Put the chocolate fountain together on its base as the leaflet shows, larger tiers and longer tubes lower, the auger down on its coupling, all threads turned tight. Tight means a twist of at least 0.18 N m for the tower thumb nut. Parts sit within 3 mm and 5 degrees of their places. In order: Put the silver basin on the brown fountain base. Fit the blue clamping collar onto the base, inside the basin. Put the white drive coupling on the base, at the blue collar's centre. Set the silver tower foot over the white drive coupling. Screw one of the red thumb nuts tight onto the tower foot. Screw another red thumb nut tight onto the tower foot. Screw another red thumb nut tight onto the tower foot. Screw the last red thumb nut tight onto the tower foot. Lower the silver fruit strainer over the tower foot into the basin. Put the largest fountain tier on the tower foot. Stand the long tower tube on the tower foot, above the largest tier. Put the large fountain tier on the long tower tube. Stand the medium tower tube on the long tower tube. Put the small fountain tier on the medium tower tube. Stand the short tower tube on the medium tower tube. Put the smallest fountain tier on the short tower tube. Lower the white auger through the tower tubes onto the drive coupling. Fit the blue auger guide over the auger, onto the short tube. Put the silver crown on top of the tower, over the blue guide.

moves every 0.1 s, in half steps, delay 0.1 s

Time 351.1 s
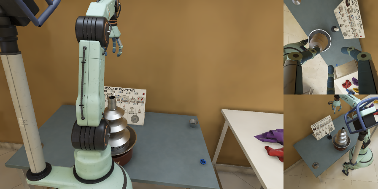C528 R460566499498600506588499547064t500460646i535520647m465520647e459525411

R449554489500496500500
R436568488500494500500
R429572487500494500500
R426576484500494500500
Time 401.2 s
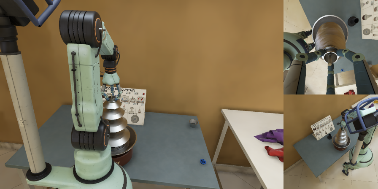C528 R463619464500600500581500559036t500473647i522513646m477513646e458520385

Rt500506498i492495497m507496497
Rt500507498i491494497m509496497
Rt500508497i490494496m510495496
Rt500509497i489493495m511494496
Rt500510497i488492495m512493496
R500498497t500511496i487492494m513493495
Ri486491494m514492494
R500498497t500512495i485490493m515491493
R500498497t500513495i484490492
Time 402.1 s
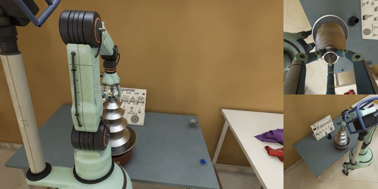C528 R463619463500600500581500559036t500474646i522513646m478513646e458520385

Rt500514494i483489491m516490492
R500500500t500515494i482489491m517489491
R500502500t500512495i485491493m515491493
Rt500505499i494496498m506497498
Rt500499500i501500500m499501500
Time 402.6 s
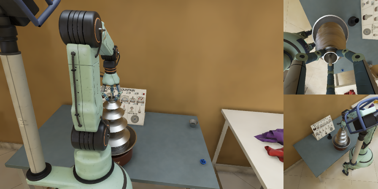C528 R463619463500600500581500559035t500474646i522512646m478512646e458520384

Rt500497500i503502500m497502500
Rt500495500i504502500m496502500
Rt500494500i506503500m494503500
Rt500496500i506504500
Ri504503500m497502500
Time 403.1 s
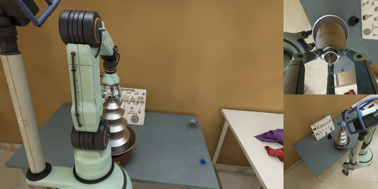C528 R463619463500600500581500559045t500468647i526515646m474515646e458520384

Ri501501500
hold
hold
R500486500
R500470500
